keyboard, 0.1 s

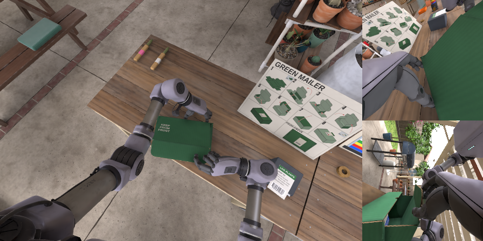R 82 656 109, -66 40 64, -75 -42 -51, 42, tips 20 19 125, 23 77 125, 5 74 125, -11 40 66, -27 38 59. L 73 741 295, -2 99 -14, -100 -1 6, 89, tips 14 6 124, 25 -98 126, 5 -99 126, -11 -40 66, -27 -38 59. Base. Camera 811, 0 93 36, 100 0 0

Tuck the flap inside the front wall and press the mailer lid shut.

R> f2 i4 l1 x18 thumb 0 4 -1 index 0 -2 0 middle 0 -2 -1 ring 0 0 -2 little 0 0 -1 L> x1
